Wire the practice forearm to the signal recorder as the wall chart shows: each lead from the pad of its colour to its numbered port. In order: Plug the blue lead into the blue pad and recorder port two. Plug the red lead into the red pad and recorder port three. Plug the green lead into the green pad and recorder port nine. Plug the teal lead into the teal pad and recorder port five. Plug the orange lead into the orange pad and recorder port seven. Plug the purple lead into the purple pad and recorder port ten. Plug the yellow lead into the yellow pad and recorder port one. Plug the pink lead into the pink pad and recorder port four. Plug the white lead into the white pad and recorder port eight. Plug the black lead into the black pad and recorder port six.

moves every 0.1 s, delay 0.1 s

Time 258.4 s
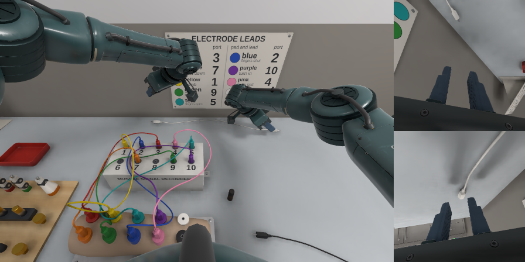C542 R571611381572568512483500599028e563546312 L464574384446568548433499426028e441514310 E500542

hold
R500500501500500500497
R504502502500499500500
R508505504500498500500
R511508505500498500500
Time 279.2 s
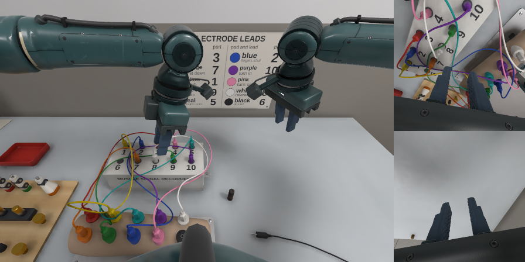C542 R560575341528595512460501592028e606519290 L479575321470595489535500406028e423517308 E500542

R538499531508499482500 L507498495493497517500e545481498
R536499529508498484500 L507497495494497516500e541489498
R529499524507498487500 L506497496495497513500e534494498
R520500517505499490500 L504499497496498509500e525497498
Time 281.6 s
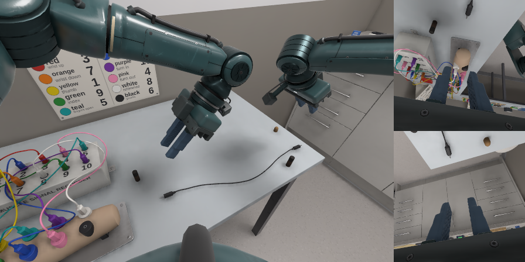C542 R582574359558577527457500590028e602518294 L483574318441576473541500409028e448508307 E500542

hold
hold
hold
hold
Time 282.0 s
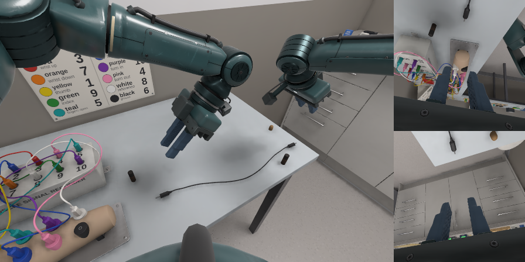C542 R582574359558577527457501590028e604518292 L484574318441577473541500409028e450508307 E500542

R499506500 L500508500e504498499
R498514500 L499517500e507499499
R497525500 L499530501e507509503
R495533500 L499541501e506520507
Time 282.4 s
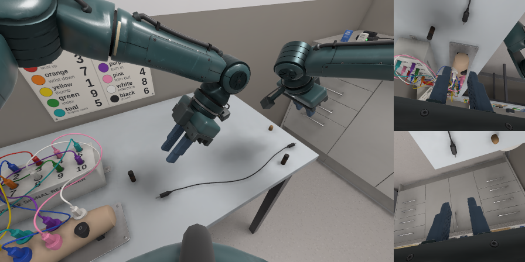C542 R581578359558577527458501591028e603519293 L483579318441576473541500409028e451508307 E500542

R494539501 L498549501
R495541501 L498550501
R496539500 L499546500
R497533500 L500538500
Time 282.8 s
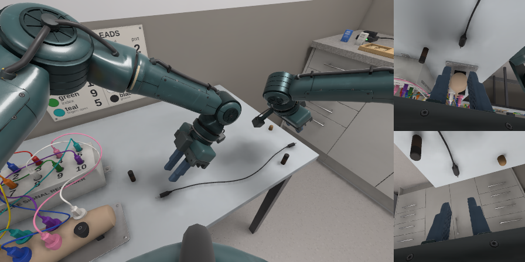C542 R579595359558577527457501591028e601527297 L483600318441576473541500409028e454519310 E500542

R499523500 L500525500
R500514500 L500515500
R500506499 L500506500
L499502500
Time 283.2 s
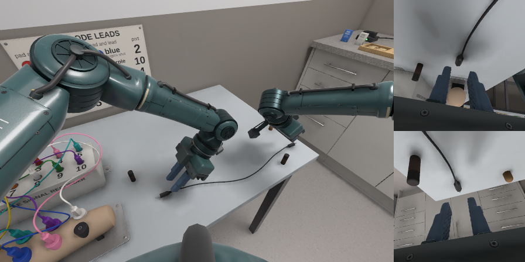C542 R579604359558577527457500590028e599532299 L483610318441576473541500409028e455528312 E500542

R500500500
L500500500
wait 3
R499500501
hold
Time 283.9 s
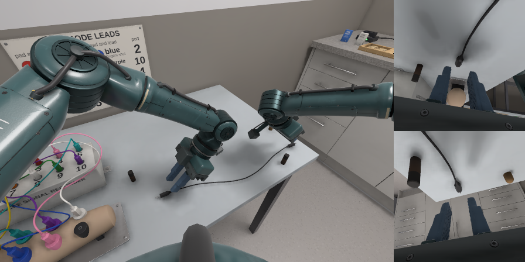C542 R579604359558577527457500590028e600532299 L482610318441576473541500409028e455528312 E500542

hold
hold
R504504501501500500500 L498503499
R508510502501501500494 L495507499500500500494
R512516504e501506500 L494509498
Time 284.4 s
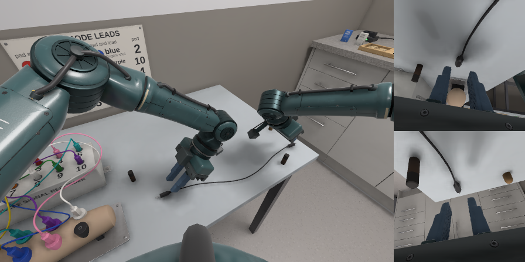C542 R579605360558577528457500590028e600533299 L482610318441576473541500409028e455528312 E500542

R513519505e501507500 L494509498
R512519505e501509500 L494509498
R511517505e500507500 L493510497
R509514504 L493510497
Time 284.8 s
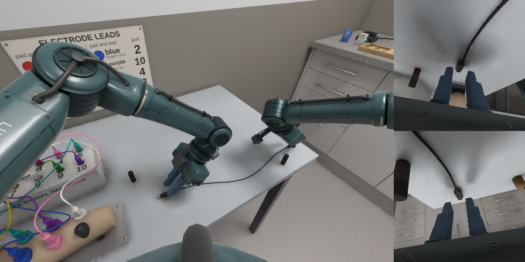C542 R584613362558577527458500591022e600537299 L479615317441576473541500409022e454530312 E500542

R506510503 L494510498
R504508501 L496508498e493509502
R502506501 L498506499e494510502
Le497506501
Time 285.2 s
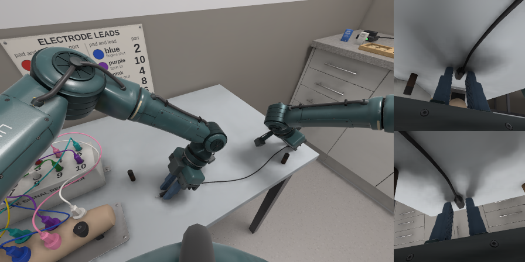C542 R587617363558577527458500591022e599538299 L477619316441576473541500409021e451533313 E500542

hold
hold
R499500500500500500478 L500503500500500499479
hold
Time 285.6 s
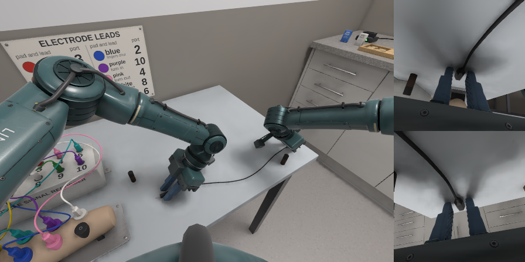C542 R587619363558577527458499591022e599539300 L477619316441576473541500409021e450535313 E500542

hold
hold
hold
hold
R500495500 L500497499
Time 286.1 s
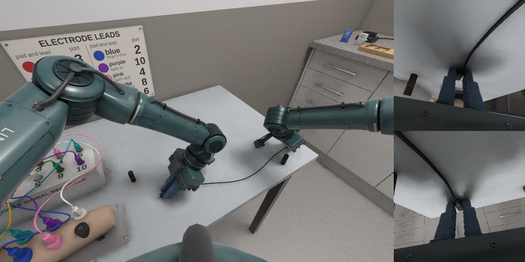C542 R587618363558577527458499591013e599539300 L477619317441577473541500409013e450535313 E500542

R498488500 L501490499
R495478498 L500479501501500499500
R491471495499500502500 L498471501
R482468491497501505500 L490468499502498496500
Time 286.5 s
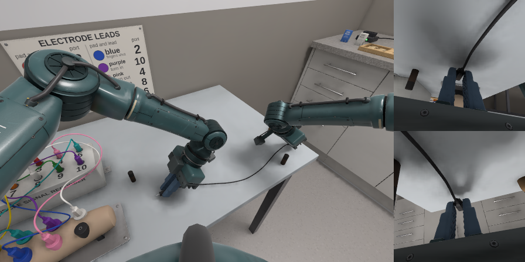C542 R586613363558577528458499591013e600536299 L477614316442577474541500409013e449531313 E500542

R473467487496502508500 L481467497503497492500e462467493
R466467483496502510500 L473467495504497490500
R462467480495502511500 L469466495505496489500
R460467479494502512500 L467467495506496489500
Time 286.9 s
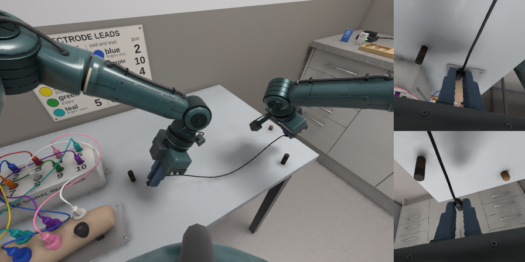C542 R575598357550584523460499592013e602529297 L469599315452584476544500410013e433517310 E500542

R459467479494502513500 L467468495506496489500
R459467479494503513500e495485500 L467467494506496489500
R459468479494503512500e493485501 L467468494506496489500
R457468478495502513500e493487501 L467469495506496489500
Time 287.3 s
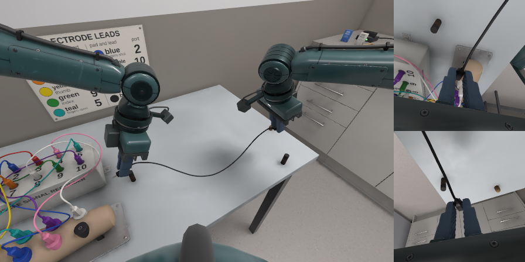C542 R557584348534593514463499593013e600523296 L455585313469593483549500413013e406508298 E500542

R457471478495502513500 L466471495507496489500
R456477477494503514500 L464477494508496488500
R453482476494503515500 L462483494508496487500
R450488474494503516500e491499505 L460488493508496487500
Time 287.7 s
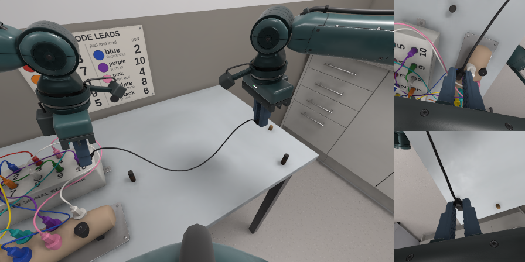C542 R538571338515599506467499594013e597519298 L439572311488599493555500416013e382510277 E500542

R450491474494503516500e490500506 L459491493509495487500
R449492473495502517500e491503506 L459493494510495487500
R448492473495503517500e489505507 L459493494510495487500
R448492473494503517500e489505507 L458493493510495488500
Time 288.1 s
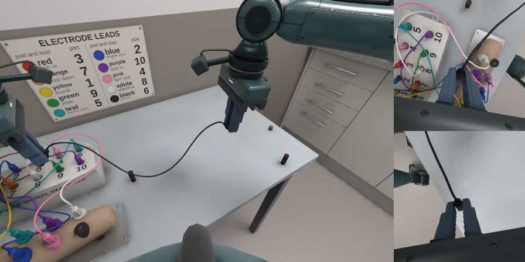C542 R516567326491600498470499596013e592519300 L421568308509599507560500420013e366528251 E500542

R448492474495503517500 L458493494511495488500
R449492474495503517500 L458493494511495487500
R449492473495502517500 L459492494511495488500e508541470
R449492473496503517500 L459493494511495488500e510533474
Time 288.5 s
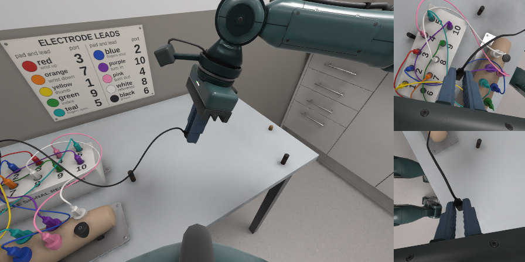C542 R493563315467594491475500597013e586521304 L403564305527593524566500425013e365550231 E500542

R449492474496503517500 L459493494511495488500e510525477
R449492474496503518500 L458493494511495488500e509517479
R449492474496503517500 L458492494512495489500e508513481
R450492474497502517500 L460492494512495489500
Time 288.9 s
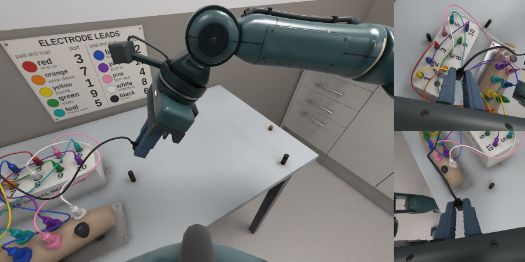C542 R471560303444582488479500598013e578524308 L384561303541581541571499430013e369562221 E500542

R454493476497502516500e474503505 L463493495511496490500
R465494483498502512500e481499503 L472495497509497493500
R478496490499501508500e487501502 L482497497506498496500
R490499495e494501501 L492498499
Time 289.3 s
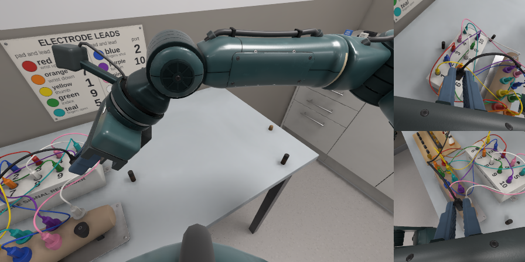C542 R450557292426566487482500598013e566525310 L368558300550565557575500434013e372567217 E500542

Re498500500 L498499500
L500500500500499500500
L500500500
hold
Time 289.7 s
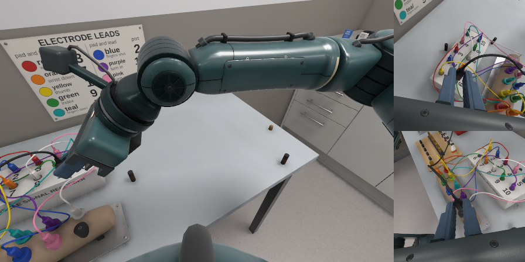C542 R449557291425565486482500598013e565525310 L366558300550564558576500435013e372567217 E500542

hold
R496506499 L503507502
R492515497500501501500 L506515503
R487526494 L510526505
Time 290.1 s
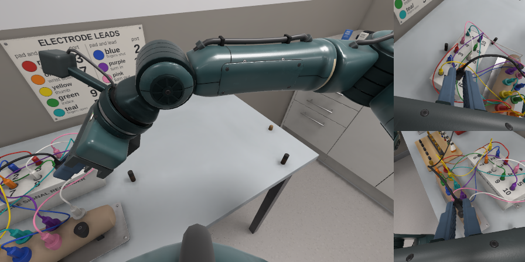C542 R448559291425565487483500598013e565526311 L367560300550564559576500435013e372567217 E500542

R483535491 L514535508e510514491
R482539491 L514540508500500499500e511516491
R485540492 L512541507e511515491
R490536495 L509536504e510513493
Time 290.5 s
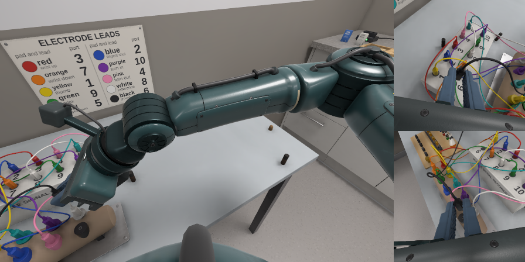C542 R441574287424564487483500599013e557531312 L373576304550564558576499435013e376573213 E500542

R495529498 L505529502e508510495
R498521499 L502521501
R500513500 L500512500
L499505499
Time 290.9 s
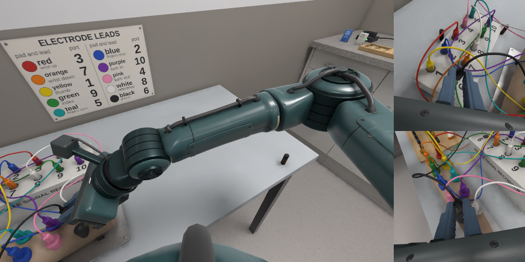C542 R439586286424564487483500599013e553538312 L375587305550564559576500435013e379578210 E500542

R500501500
R500500500 L500500500
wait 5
L499500500
hold
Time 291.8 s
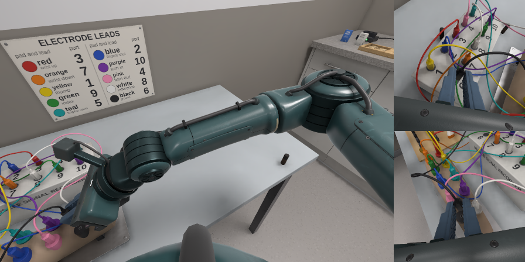C542 R439587286424564487483500599013e553539312 L374588305550564559576500435013e379578210 E500542

hold
hold
L499500503
L497500505
L496500506
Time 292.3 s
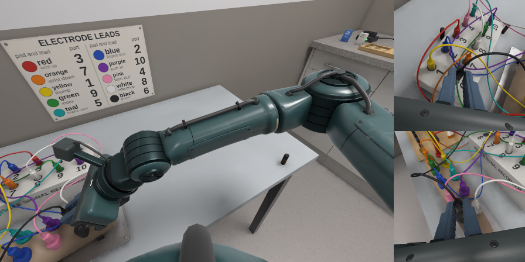C542 R439586286424564487483500599013e553539312 L374588305550564559576500435013e379578210 E500542

L496500506
L497504504
L499508501
L500509500
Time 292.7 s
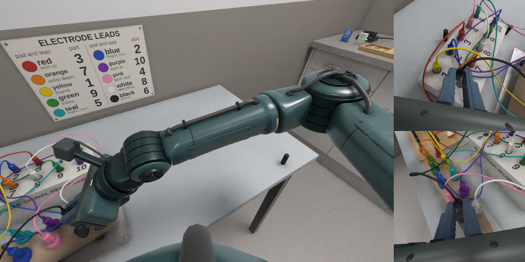C542 R439587286424564487483500599013e553539312 L372588307550564558576500435013e378576212 E500542

L500509499
L504506496
L507502492e507507494
L509499491
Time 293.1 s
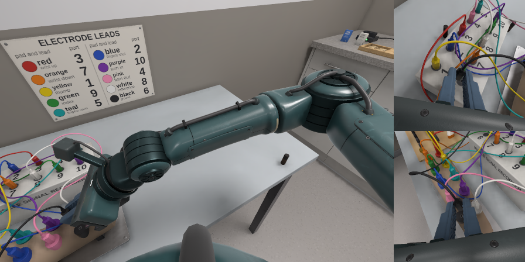C542 R439587286424564487483500599013e553539312 L373592307550564559576500435013e379578210 E500542

L509500491
L509500491
L509500491
L509500491
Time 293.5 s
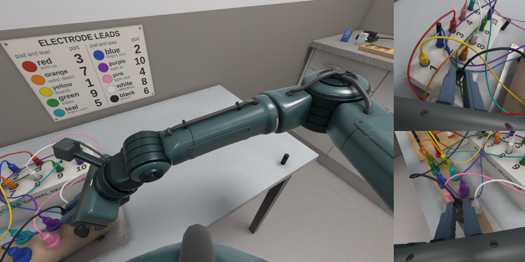C542 R439587286424564487483500599013e553539312 L377592303550564559576500435013e382580207 E500542

L508500492
L502499499
L495499506
L491499509
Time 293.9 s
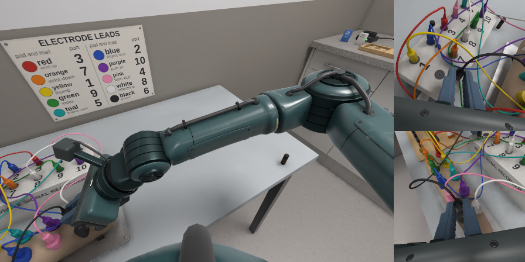C542 R439587286424564487483500599013e553539312 L380592300550564559576500435013e384581204 E500542

L490499509
L491500509e493498510
L491499509e494499510
L494499505
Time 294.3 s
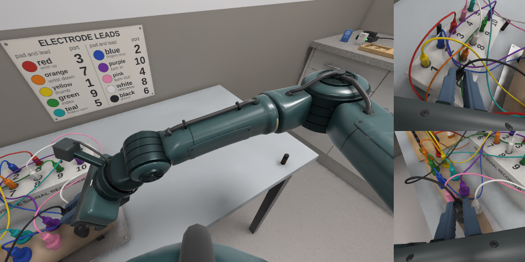C542 R439586286424564487483500599013e553539312 L376591304550564558576499435013e381579208 E500542

hold
hold
R501510498
R502518496
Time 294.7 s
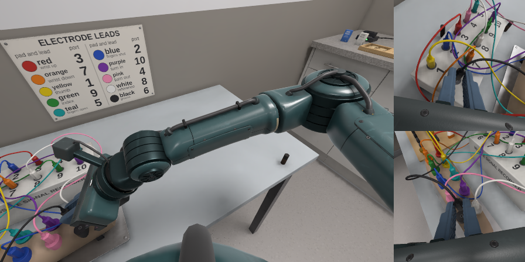C542 R439586286424564487483500599013e553539312 L374591305550564559576500435013e380578210 E500542

R501516496500501500500 L501501501
R500510499
R500507500 L500503500
R500506500 L500505500
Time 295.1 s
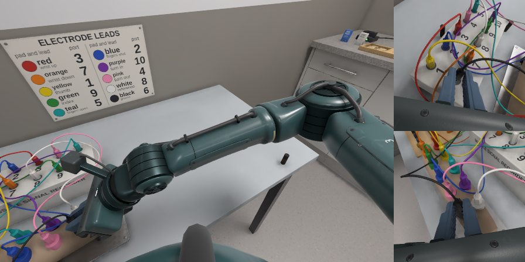C542 R439593285424564488484500599013e553544312 L374591305550564559576500435013e380579210 E500542

R500506500 L500506500
R500507500 L500505500
hold
L500505500
